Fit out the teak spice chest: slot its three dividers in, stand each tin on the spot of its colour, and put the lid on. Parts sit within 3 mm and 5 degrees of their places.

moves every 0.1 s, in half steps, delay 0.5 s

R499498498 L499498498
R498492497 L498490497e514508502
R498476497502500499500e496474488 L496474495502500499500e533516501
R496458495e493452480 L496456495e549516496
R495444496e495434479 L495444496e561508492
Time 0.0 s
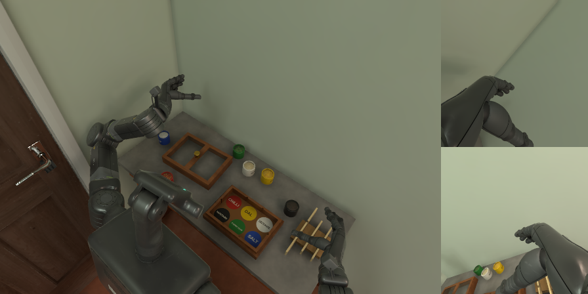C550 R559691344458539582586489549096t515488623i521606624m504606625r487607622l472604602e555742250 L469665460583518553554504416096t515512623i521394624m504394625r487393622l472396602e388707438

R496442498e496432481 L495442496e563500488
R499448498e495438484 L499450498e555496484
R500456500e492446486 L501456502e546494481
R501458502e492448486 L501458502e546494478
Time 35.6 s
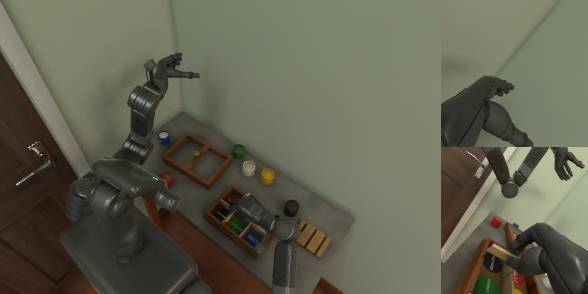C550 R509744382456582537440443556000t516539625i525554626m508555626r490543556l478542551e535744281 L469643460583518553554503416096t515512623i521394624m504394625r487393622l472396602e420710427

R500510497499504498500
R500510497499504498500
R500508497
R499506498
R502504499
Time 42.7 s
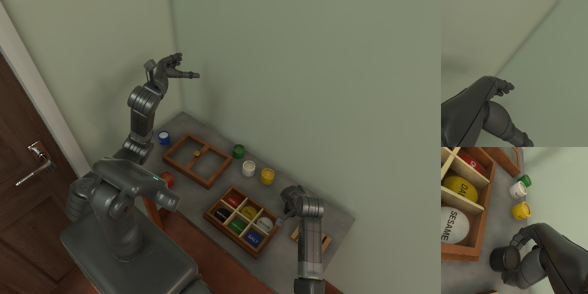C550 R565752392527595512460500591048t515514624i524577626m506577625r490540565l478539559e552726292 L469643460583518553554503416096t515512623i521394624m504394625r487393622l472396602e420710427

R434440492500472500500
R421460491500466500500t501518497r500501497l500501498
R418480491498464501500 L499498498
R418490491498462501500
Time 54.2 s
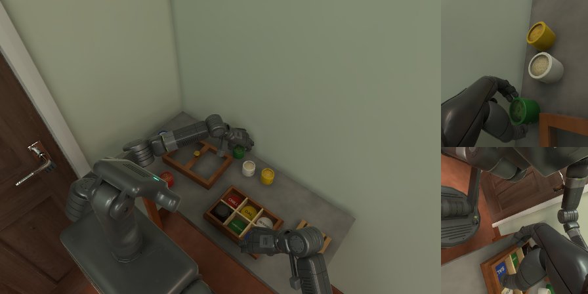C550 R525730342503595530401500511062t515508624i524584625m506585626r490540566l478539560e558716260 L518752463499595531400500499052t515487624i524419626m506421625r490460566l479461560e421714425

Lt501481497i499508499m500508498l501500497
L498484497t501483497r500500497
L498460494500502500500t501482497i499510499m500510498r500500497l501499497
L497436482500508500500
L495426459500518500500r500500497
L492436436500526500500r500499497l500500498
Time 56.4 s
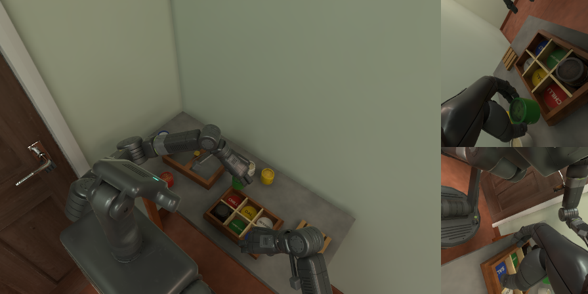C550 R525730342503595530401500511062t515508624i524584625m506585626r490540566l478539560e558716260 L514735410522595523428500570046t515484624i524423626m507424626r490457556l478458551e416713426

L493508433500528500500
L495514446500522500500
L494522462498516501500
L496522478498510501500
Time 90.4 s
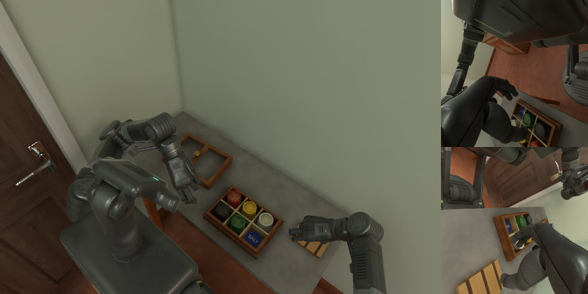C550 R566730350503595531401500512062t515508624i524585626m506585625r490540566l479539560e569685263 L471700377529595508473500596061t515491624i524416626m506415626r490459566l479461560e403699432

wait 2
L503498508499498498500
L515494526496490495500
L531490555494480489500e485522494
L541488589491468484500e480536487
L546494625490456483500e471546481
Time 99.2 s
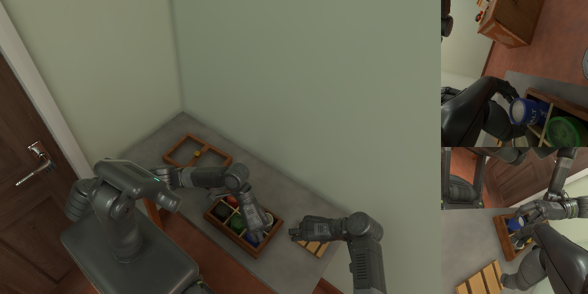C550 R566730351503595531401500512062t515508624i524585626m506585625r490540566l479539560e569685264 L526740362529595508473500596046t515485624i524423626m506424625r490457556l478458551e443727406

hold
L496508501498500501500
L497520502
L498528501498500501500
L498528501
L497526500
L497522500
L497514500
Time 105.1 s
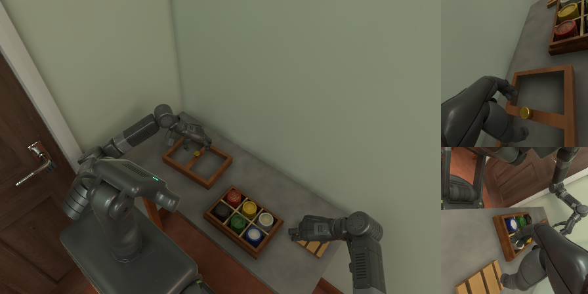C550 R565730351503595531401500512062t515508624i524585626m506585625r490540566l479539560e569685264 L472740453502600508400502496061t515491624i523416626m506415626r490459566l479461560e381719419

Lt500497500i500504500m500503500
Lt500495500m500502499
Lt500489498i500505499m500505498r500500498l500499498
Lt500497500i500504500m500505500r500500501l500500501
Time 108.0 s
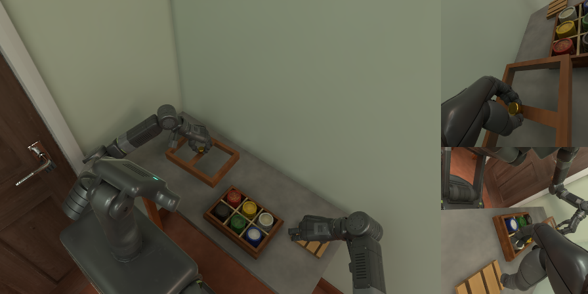C550 R565730351503595530401500512062t515508624i524585626m506585625r490540566l479539560e569685263 L478732442503600508400503496011t515467623i524441624m506442624r490459559l479460553e387719420

L562492402
L560494403500504500500
L560494406500504500500
L556494411
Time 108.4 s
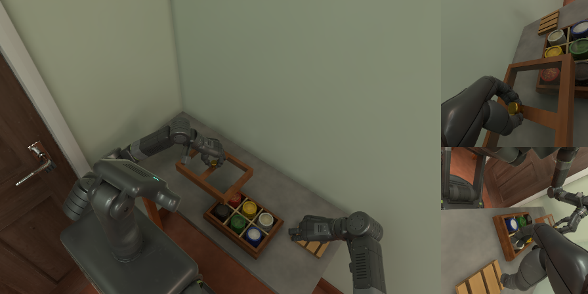C550 R566730351503595530401500512062t515508624i524585626m506585625r490540566l479539560e569685263 L491731423503600508400503498010t515467623i524441624m506442624r490458556l479459552e400723420

L549498421499502498500
L541502435
L530508450499502498500
L518512467
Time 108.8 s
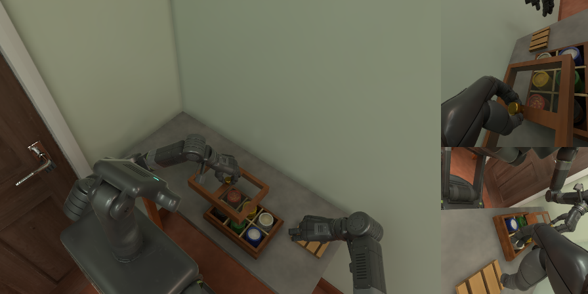C550 R566730351503595531401500512062t515508624i524585626m506585625r490540566l479539560e569685263 L504730403503600508400503500010t516467623i524441625m506442625r490458556l478458551e417726417

L508512481500502500500
hold
hold
hold
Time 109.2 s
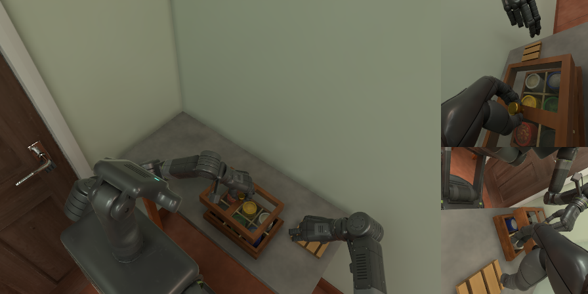C550 R566730350503595531401500512062t515508624i524585626m506585625r490540566l479539560e569685263 L515730387503600508400503502010t515467623i524441625m506442625r490458556l478458551e431728411

hold
hold
L496494501
hold
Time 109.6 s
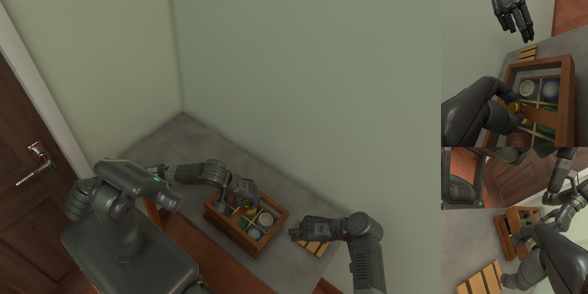C550 R566730351503595531401500512062t515508624i524585626m506585625r490540566l479539560e569685263 L518733382503600508400503503010t515467623i524441625m506442625r490458556l478458551e434729409

L496496501
hold
hold
hold
L498496501501498502500
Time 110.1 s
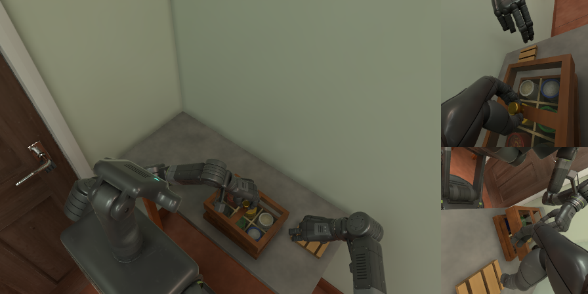C550 R566730351503595531401500512062t515508624i524585626m506585625r490540566l479539560e569685263 L518733382503600508400503503010t515467623i524441625m506442625r490458556l478458551e434729409

L501500502501496504500
L506504501500496507500
L506506501500496507500
L506506501502496509500
L504504499500494507500e516490501
L503504500499496506500
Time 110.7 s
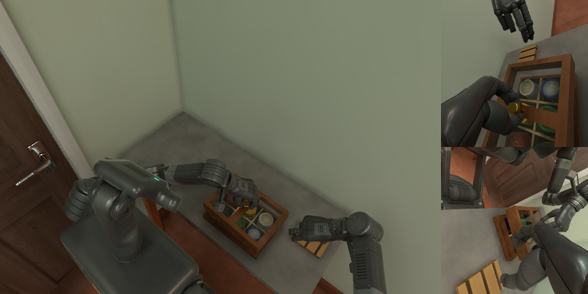C550 R566730351503595531401500512062t515508624i524585626m506585625r490540566l479539560e569685263 L518733382503600508400503502010t515467623i524441625m506442625r490458556l478458551e434729409

L498508501e500492507
L497508500e494494509
L494506499e493496508
L490500497e492500503
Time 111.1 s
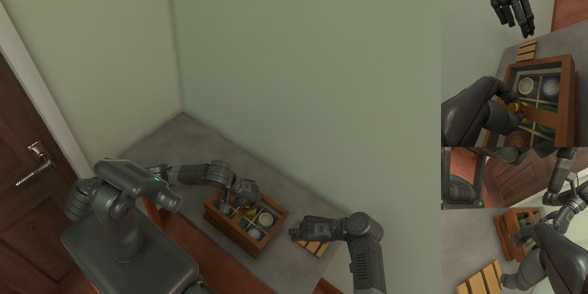C550 R566730351503595531401500512062t515508624i524585626m506585625r490540566l479539560e569685263 L519735383497600509400497499010t516467623i524441625m506442625r490458556l478458551e437728408

L486498498t500481493r500499500e492502503
L486498498502500499500
L490502500
L494504499500500497500
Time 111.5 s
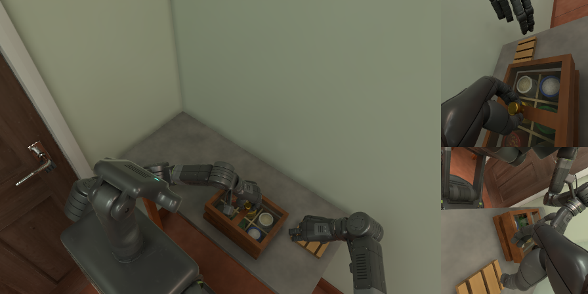C550 R566730351503595531401500512062t515508624i524585626m506585625r490540566l479539560e569685263 L520738383494599508400494498010t516467624i524441625m506442625r490458556l478458551e437727410

L497508500
L497508500500500497500
L497508500502500496500
L494508499502500493500
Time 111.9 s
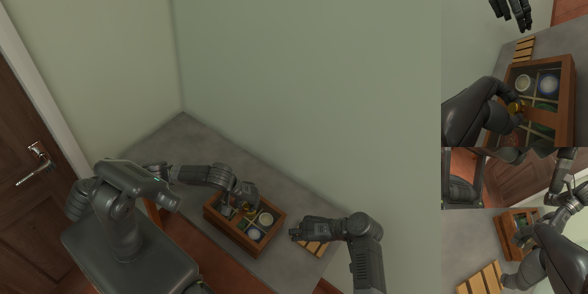C550 R566730351503595531401500512062t515508624i524585626m506585625r490540566l479539560e569685263 L518739382494599509400494498010t515467623i524441625m506442625r490457556l478458551e436727410

L493508498501500492500
L494506499
L497506500502500496500
L497502500
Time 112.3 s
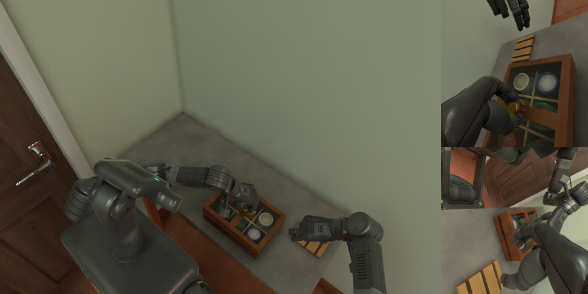C550 R566730351503595531401500512062t515508624i524585626m506585625r490540566l479539560e569685263 L518741382496600509400496497010t515466623i524441625m506442625r490457556l478458551e434728410

L497500500
Lt501481493i499508497
hold
hold
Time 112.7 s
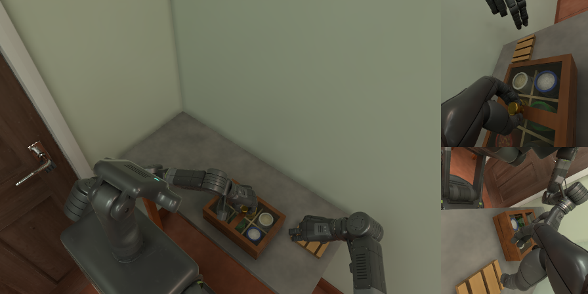C550 R566730351503595531401500512062t515508624i524585626m506585625r490540566l479539560e569685263 L517743382500600510400500497010t515466623i524441625m506442625r490457556l478458551e431730409

L497496500
hold
hold
hold
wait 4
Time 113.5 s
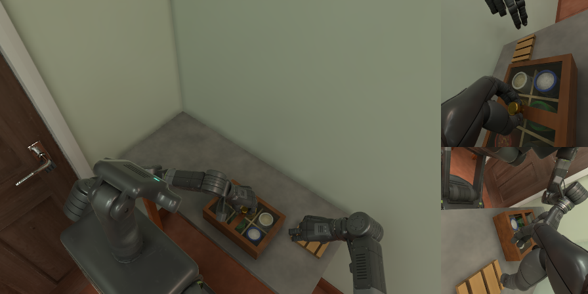C550 R566730351503595531401500512062t515508624i524585626m506585625r490540566l479539560e569685264 L517744382501599511400501497010t515466623i524441624m507442625r490457556l478458551e430731409

L497498500t501484495i498508498m499508497
Lt501493498i499503499m500503499
L498500501t500501500i500499500m500499500
L498502501t500501500
Lt500502500i500498500m500498500
Lt500502500i500497500m500498500
Lt500505500i500494500m500495499
Lt500513501i500487501m500487500r500500503l500501501
Lt500515501i500485501r500501504l501502505
Lt500515501i499486501m500492501r500502507l500502504
Lt500511500i499490500
Lt500508500i499494500r500500503l500501505
L497500500t500502501i500495501r500501504
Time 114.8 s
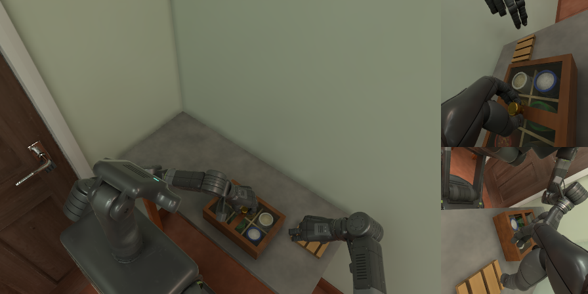C550 R566730351503595531401500512062t515508624i524585626m506585625r490540566l479539560e569685264 L518744382501599511400501497015t515469623i524438624m506439625r490457556l478458551e430731409

L497482500t500497501i500503501r500501503l501500504
L494458499t500495501
L490430497501500494500t500495500
L482414496502500486500t500498500
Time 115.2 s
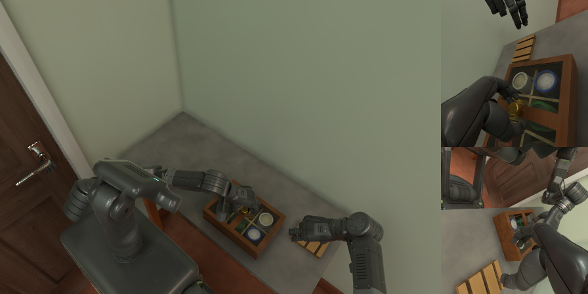C550 R566730351503595531401500512062t515508624i524585626m506585625r490540566l479539560e569685264 L518744382501599511400501497042t515483624i523423625m507427625r490459563l478461555e430731409

L471410494506500478500t501490498i500505499m500505499r500500499l500500499
L461420491507500472500t500499500i501502500m499500500r500499500l501500500
L462438489507500472500i501503500m500499500r500499500l501500500
L466452491507500475500r500500501l500500501
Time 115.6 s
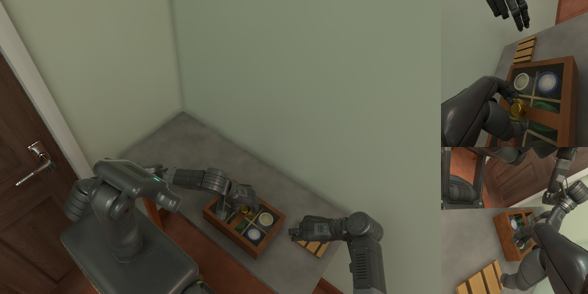C550 R566730351503595531401500512062t515508624i524585626m506585625r490540566l479539560e569685264 L517740382501599511400501497043t515482625i523422626m507427625r490460566l479461560e432729410

L472464493506500481500i500501500
L479472495504500485500
L486482498503500490500
hold
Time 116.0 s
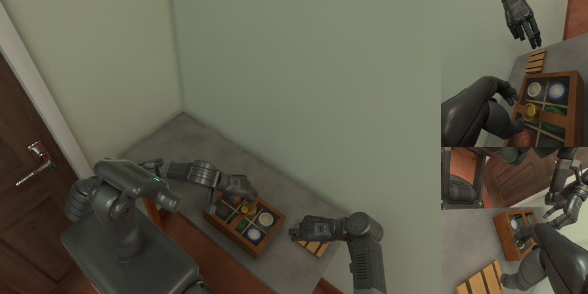C550 R566730351503595531401500512062t515508624i524585626m506585625r490540566l479539560e569685263 L513723381515598514401515498032t515475624i523427625m506430625r490460566l479461559e432726413

Lr500500499
hold
L497498500
hold
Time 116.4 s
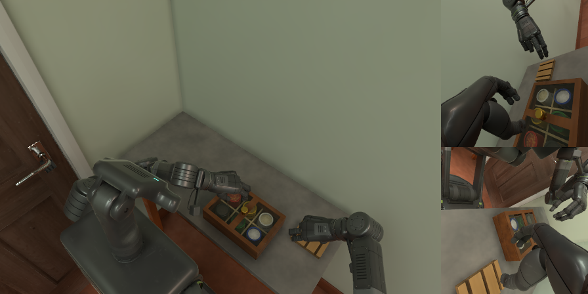C550 R566730351503595531401500512062t515508624i524585626m506585625r490540566l479539560e569685264 L508715380529594518405530498037t515479625i524427626m506427625r490460567l478461560e428726414

hold
hold
hold
hold
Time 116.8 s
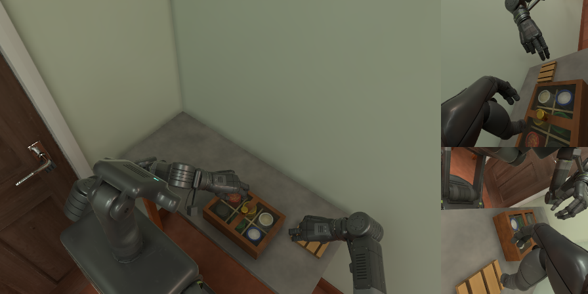C550 R566730351503595531401500512062t515508624i524585626m506585625r490540566l479539560e569685264 L508714380531593518405531499037t515479625i524427626m506427625r490460566l478461560e427726414

hold
hold
hold
hold
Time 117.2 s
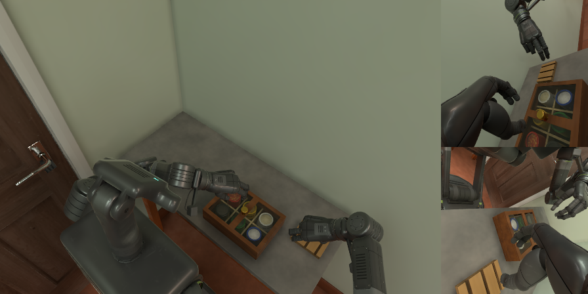C550 R566730351503595531401500512062t515508624i524585626m506585625r490540566l479539560e569685264 L508714380531593518405531499037t515479625i524427626m506427625r490460566l478461560e427726414

hold
hold
hold
hold
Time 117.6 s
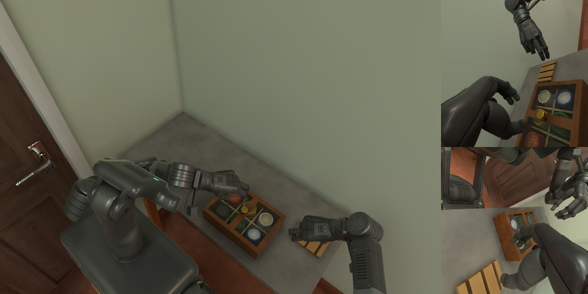C550 R566730351503595531401500512062t515508624i524585626m506585625r490540566l479539560e569685264 L508714380531593518405531499037t515479625i524427626m506427625r490460566l478461560e427726414

done
